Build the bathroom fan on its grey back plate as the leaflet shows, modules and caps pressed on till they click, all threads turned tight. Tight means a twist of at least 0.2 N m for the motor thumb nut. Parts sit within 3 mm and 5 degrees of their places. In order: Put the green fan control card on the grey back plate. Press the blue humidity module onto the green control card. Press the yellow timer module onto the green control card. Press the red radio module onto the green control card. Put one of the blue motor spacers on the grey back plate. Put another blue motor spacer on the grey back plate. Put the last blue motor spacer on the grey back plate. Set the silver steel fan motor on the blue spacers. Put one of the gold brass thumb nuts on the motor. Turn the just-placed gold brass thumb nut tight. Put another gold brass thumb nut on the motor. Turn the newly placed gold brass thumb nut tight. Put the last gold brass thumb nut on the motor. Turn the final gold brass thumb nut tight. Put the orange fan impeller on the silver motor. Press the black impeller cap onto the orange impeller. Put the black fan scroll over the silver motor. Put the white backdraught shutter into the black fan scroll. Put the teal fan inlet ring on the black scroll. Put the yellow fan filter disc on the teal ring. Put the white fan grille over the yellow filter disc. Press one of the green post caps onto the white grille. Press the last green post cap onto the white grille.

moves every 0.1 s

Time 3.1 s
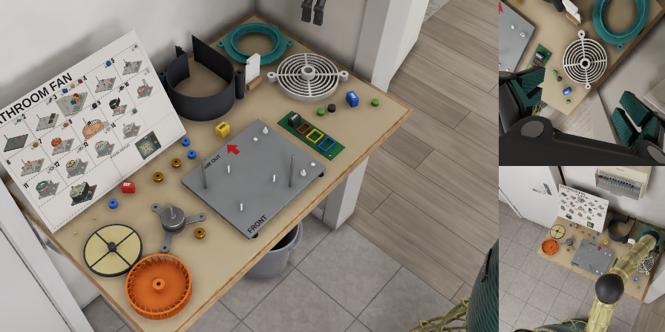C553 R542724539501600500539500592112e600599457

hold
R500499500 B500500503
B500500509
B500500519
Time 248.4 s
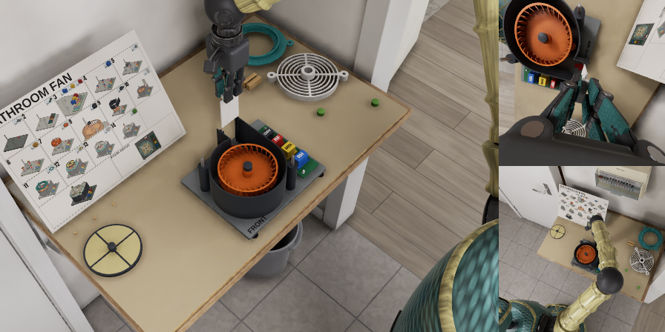C553 R487731476500600500428500570013e591613461

hold
R499501500
R499502500
R499504499500499500500
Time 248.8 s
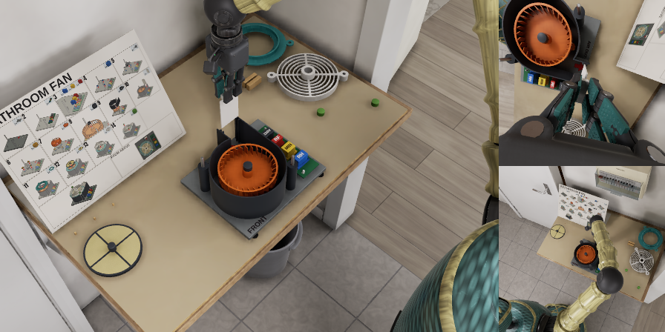C553 R487732476500600500428500570013e590613461

R499505499
R499505500
R499504500
R500504499
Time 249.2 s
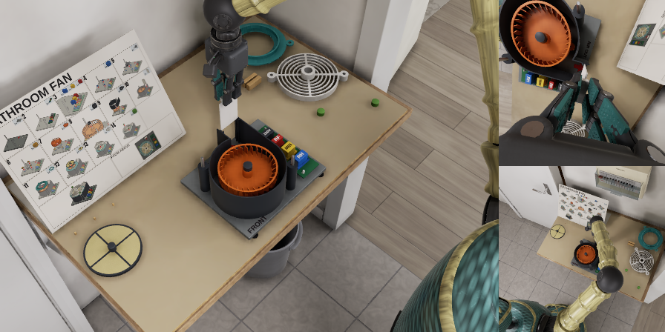C553 R487734476500600500428500569013e589614461

R500504499
R500505499
R500505499
R500503500
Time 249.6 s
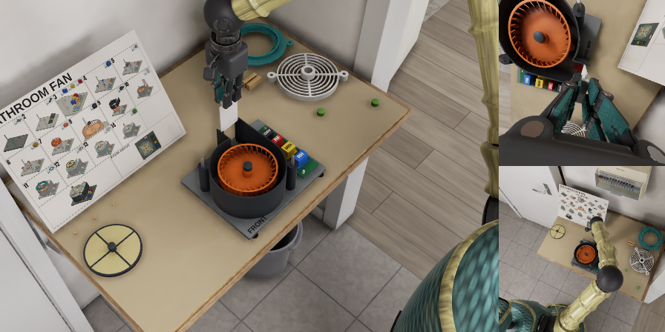C553 R487736476500600500427500569013e588615461

hold
hold
R500501499
R500506499
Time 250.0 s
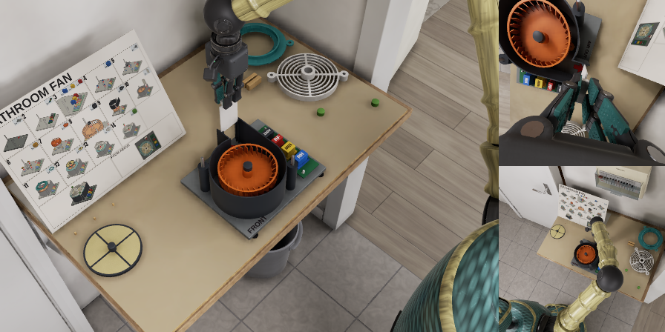C553 R487737476500600500428500569013e588615462

R500512499e497505505
R500517500
R500520500
R500521499
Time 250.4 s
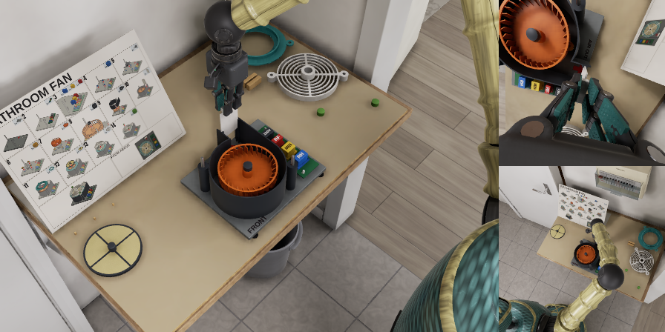C553 R487744476500600500428500569013e585618464

R500521499
R500521499
R500520500
R500516500
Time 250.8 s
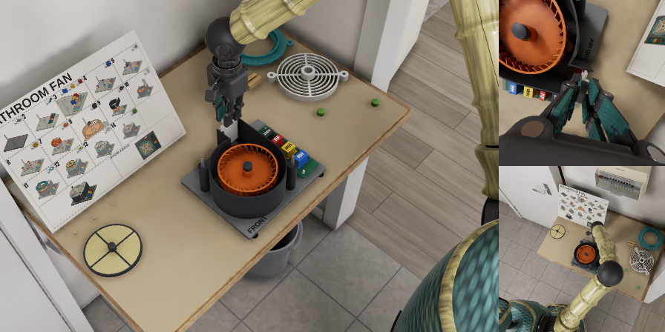C553 R487753476500600500428500569013e581621465

R500513499
R500506499
hold
hold
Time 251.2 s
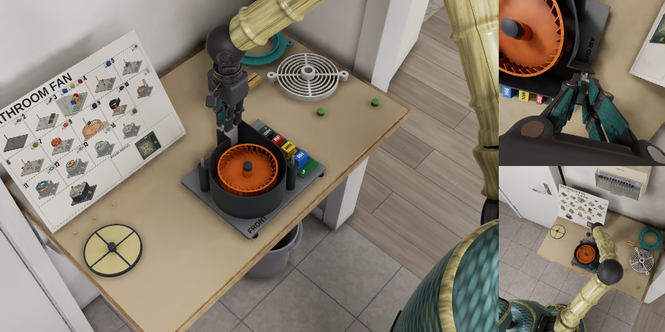C553 R487757476500600500427500569013e579622465

hold
R499499500500500500510
hold
R500498499
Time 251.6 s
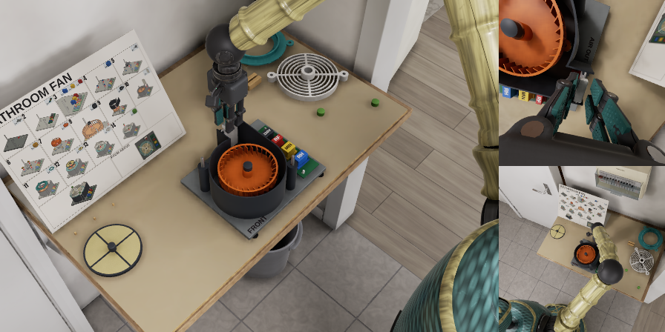C553 R486757476500600500427500569023e579622465

R500497499
R500491500
R500484501
R502478505e515495500
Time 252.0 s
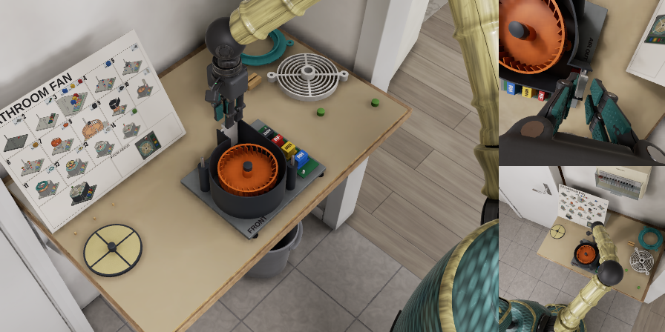C553 R487752477499600500427500569023e581620465

R505477512500501500500e518497503
R508485526500503500500e517501507
R511495538500504500500e515507511
R513505545500504500500e513513515
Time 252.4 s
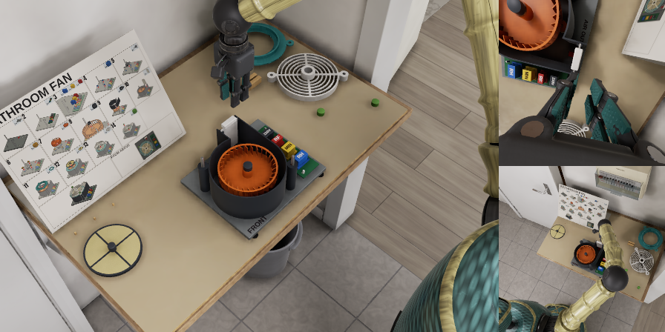C553 R491746489499600500431500572023e589621468

R514510548500504500500e511516516
R515513548500504500500e509518516
R514514547501504500500e507519516
R514514547501505500500e506519515
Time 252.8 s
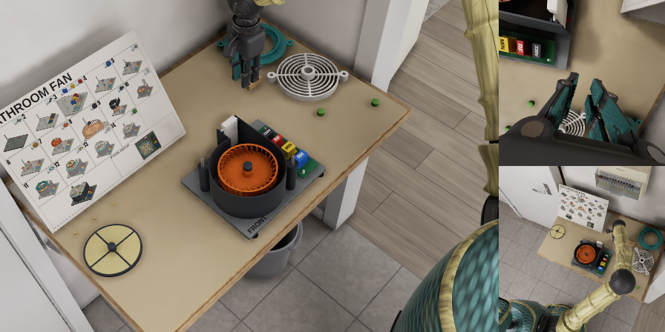C553 R497752511499600499435500576023e593629475

R514514546501505500500e504520515
R513515546501504500500
R514515547500504500500
R514515547500504500500
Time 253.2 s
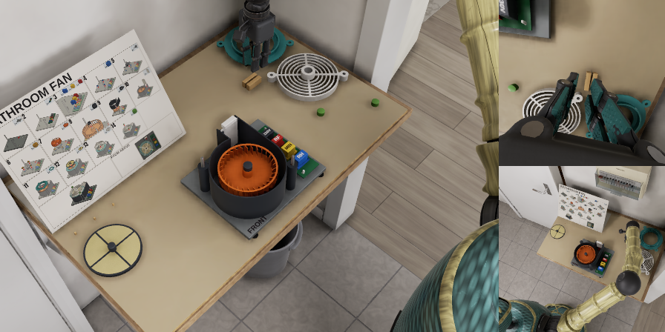C553 R503759532499600499441500580023e595639482

R514515547501504500500
R513514547501504500500
R513514546501505500500e498526513
R512517541501504500500e497526512
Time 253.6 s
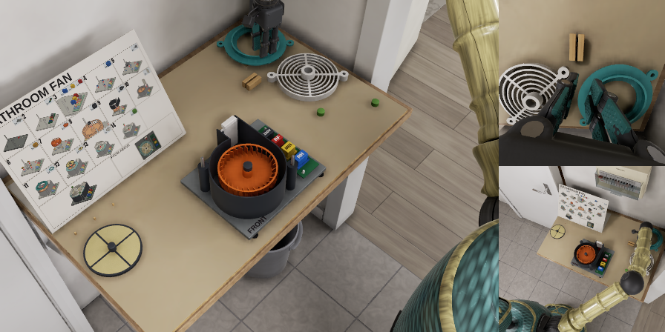C553 R509766553499600499446500584023e594650488

R510519533501503500500e495523509
R506518521501502500500e495518506
R502515509
R500507501
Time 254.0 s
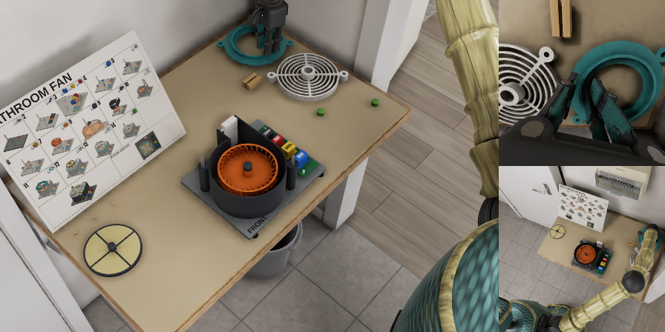C553 R512774561499600499448500586023e592659491

R499501498
hold
hold
hold
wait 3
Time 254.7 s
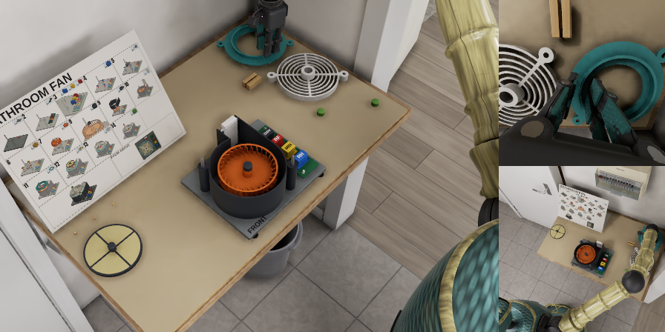C553 R512774561499600500448500585023e592659491

hold
R499504499
R498510499
R498513499
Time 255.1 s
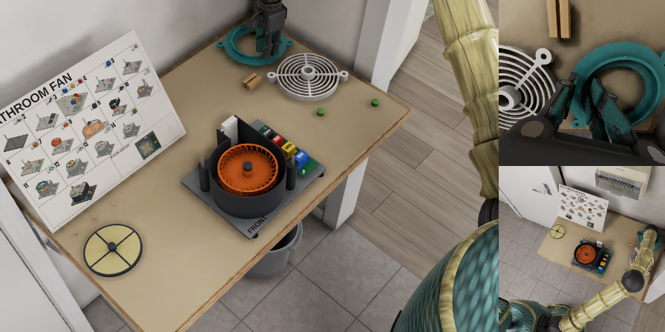C553 R511777561499600500448500585023e591660491

R499511499
R500506499
R500501499
hold
R500499499500500500477
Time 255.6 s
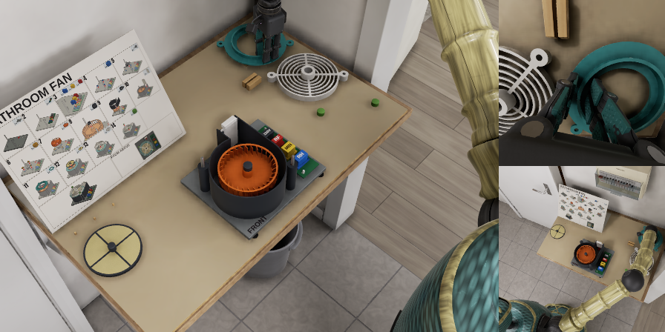C553 R511779561499600500448500585023e590662492

hold
hold
hold
R500498499
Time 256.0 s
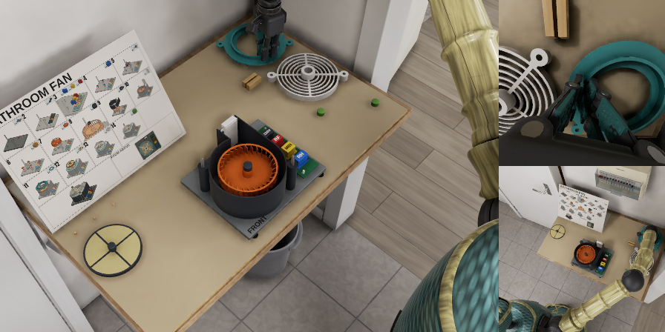C553 R511780561499600500448500585008e590662492

R500491498
R500482496
R499475486
R499472475
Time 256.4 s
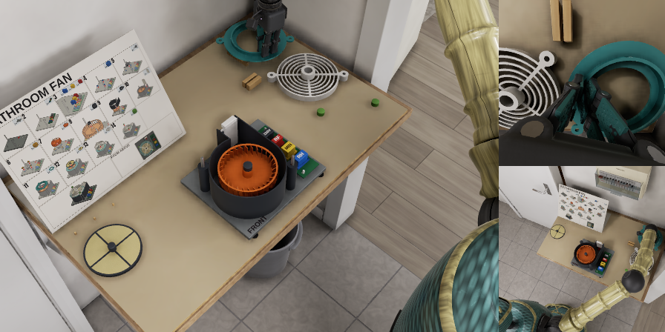C553 R511773558499600500448500585008e592657490

R499473462e514469489
R499477452e515468488
R499480449e512468486
R498480448e510469485
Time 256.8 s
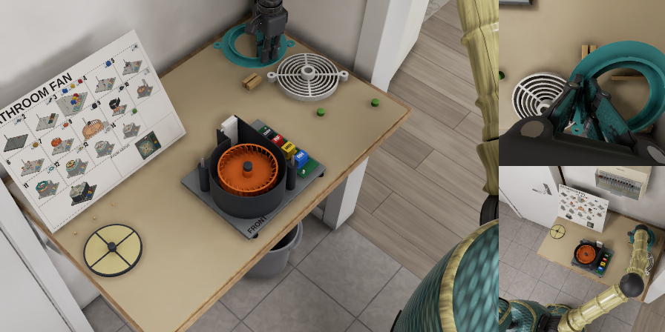C553 R510763540499600500448499585008e598643485

R498481448e508471484
R498480448e507471483
R499481448e506472482
R498480448e504473481
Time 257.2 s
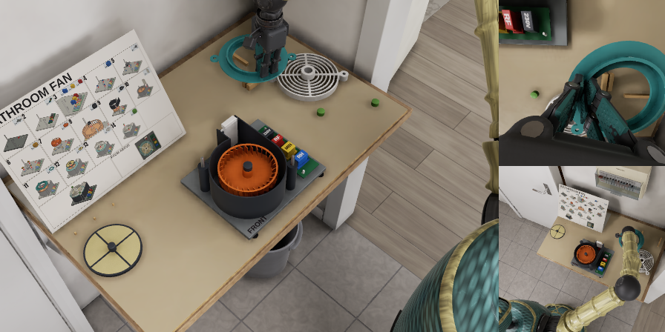C553 R510755517499600500448499585008e602629477

R498481447e503474480
R498481447e502475480
R498482447e501476479
R498484448e500477479
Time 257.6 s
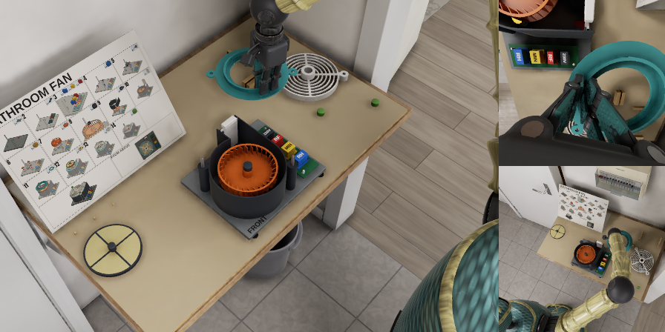C553 R509747494499600500448499585008e603617467

R498488447e497479479
R497491446e494480479
R497493445e492481478
R498493445e492481477
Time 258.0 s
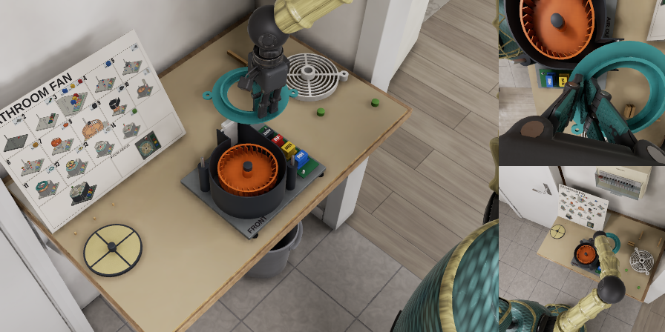C553 R508743471499600500448499585008e600608457

R498493445e491482477
R498493445e490483477
R497493446e490484476
R497494447e489485476
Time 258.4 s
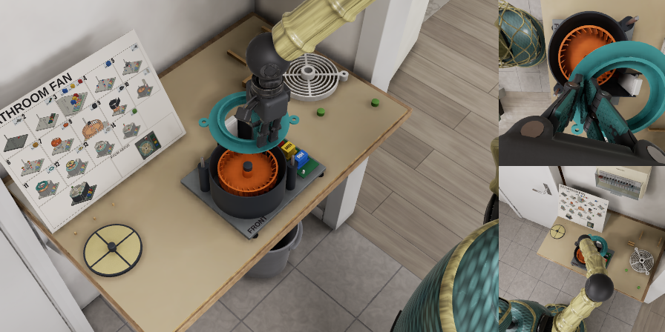C553 R507740447499600500448499585008e596600446

R498499455e487489479
R498505465e486493485
R498511479e485499492
R499515491e486502498
